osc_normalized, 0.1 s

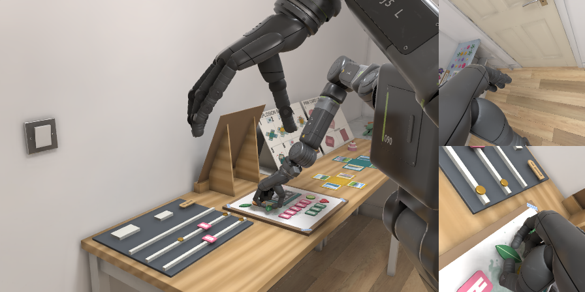R 244 -496 25, -1 0 -100, 96 -26 -1, 8, tips 18 30 107, 18 62 108, 7 45 63, -10 42 56, -22 42 51. L 417 284 495, 0 0 -100, -100 0 0, 96, tips 15 12 123, 21 -106 124, 4 -106 125, -13 -107 122, -28 -104 102. Base. Camera 473 798 609, -4 -96 -27, -100 5 0

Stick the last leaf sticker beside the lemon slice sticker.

[-0.002, -0.002, 0.001, 0.000, 0.000, 0.000, 1.00, 0.000, 0.000, 0.000, 0.000, 0.000, 0.000, 0.000, 0.000, 0.000, 0.000, 0.000, 0.000, 0.000, 0.000, 0.000, 0.002, 0.000, -0.001, 0.000, 0.000, 0.000, -1.00, 0.000, 0.000, 0.000, 0.000, 0.000, 0.000, 0.000, 0.000, 0.000, 0.000, 0.000, 0.000, 0.000, 0.000, 0.000, 0.000, 0.000, 0.000]
